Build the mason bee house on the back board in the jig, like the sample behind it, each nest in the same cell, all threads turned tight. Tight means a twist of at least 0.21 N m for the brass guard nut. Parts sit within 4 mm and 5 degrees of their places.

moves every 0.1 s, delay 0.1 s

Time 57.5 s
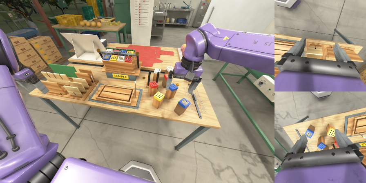C546 R552580329500600500402500521094e599524259 L366591337500600500402500522094e432516289 E513547

hold
R500497500 L500497500
R500491500e500492500 L500491500e500492500
R500482500e500483500 L500482500e500483500
R500473500e500474500 L500473500e500474499
R500466499e499469499 L500465500e500470498
R500467499e499469499 L500466500e500470499
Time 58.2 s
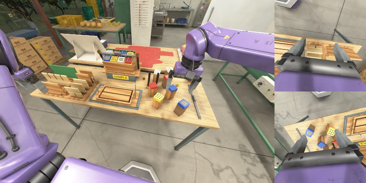C546 R552580329500600500402500521094e599523259 L366591337500600500402500522094e432516289 E513547

R500468500e499470499 L500468500e500470499
R500471500e500471500 L500471499e500471500
R500472500e500471500 L500472500e500471500
R500472500e501472500 L500473500e500471500
R500476500e502473501 L500476500e500472502
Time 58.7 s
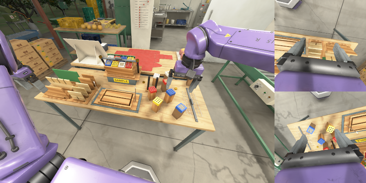C546 R552579329500600500402500521094e599522259 L366590337500600500402500522094e432514288 E513547

R501483500e502479501 L501484500e500479502
hold
hold
L500499500
hold
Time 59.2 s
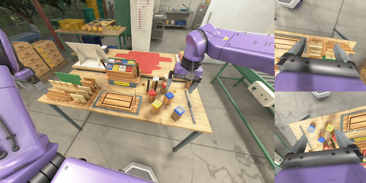C546 R552581329500600500402500521094e599524259 L366592337500600500402500522094e432516289 E513547

hold
hold
hold
R500500500 L503503501499504499500
L509511503497513498500e493500498
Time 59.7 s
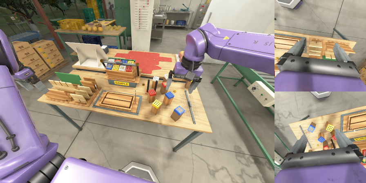C546 R552580329500600500402500521094e599524259 L366591337500600500402500522094e432516289 E513547

L519520506494526496500e486500496
L529528510493539494500e479500493
L539530516493552492500e473502491
L546528523495563492500e468503489
L552520530499570493500e466504487
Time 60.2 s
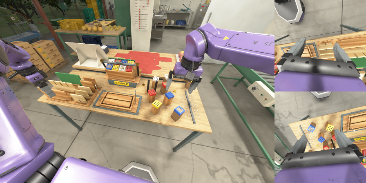C546 R552580329500600500402500521094e600524259 L377601341505599490426511567094e424516287 E513547

L553509536503573494500e466505486
L552497539507570496500e468506486
L547488539510563498500e472506487
L539483535511552500500e477505488
L528484527510537501500e483504491
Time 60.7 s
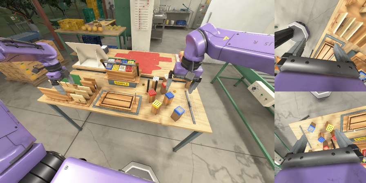C546 R552580329500600500402500521094e599524259 L394602354502600492501507600094e414518282 E513547

L517488517507522501500
hold
L503498503502504500500
hold
hold
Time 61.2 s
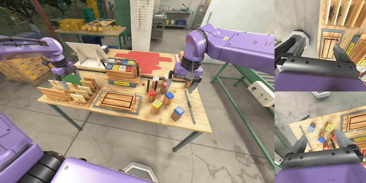C546 R552580329500600500402500521094e600524259 L400599360500600500528500596094e410519280 E513547

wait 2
R500500501501500500500
R500500505503499498500
R500500510507498497500
R500500517512497495500
R498499524518496493500
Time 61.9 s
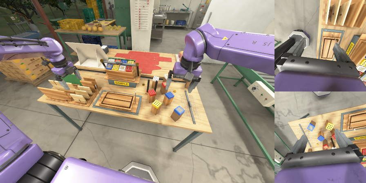C546 R552581330502600504402501520094e599523259 L400599360500600500527500596094e410519280 E513547

R496496531523494492500
R491492537527492491500
R485486541531489491500e491492496
R477480544535485492500e490490495
R467474544538481493500e489489494
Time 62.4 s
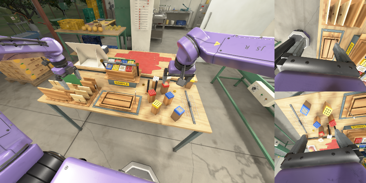C546 R548577345511591541401507510094e596521259 L400599360500600500527500596094e410519280 E513547

R457468542540478496500e490490494
R450462539541476499500e490491494
R448459535540475503500e492492493
R452457532538475507500e494493492
R459460528533475511500e496494492 L500499500
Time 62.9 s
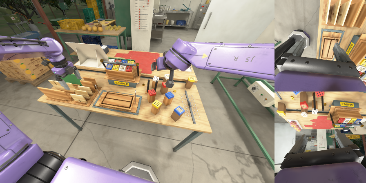C546 R533565359496561579401510487094e593518257 L400599360500600500527500596094e410519280 E513547

R467465521527475514500e498494492
R473475512518473515500e500495492
R477488500509471513500e501495491
R482504488500470509500e501496491
R490521478491470503500e501496491
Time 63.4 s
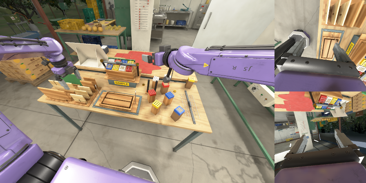C546 R520554365458532585410501456094e592516254 L400598360500600500527500596094e410519280 E513547

R501536469482473497500e501496491
R514549463475476492500e501496492
R529558458469482487500e500496491
R545563455466488482500e499496492
R558562454464494477500e498496492
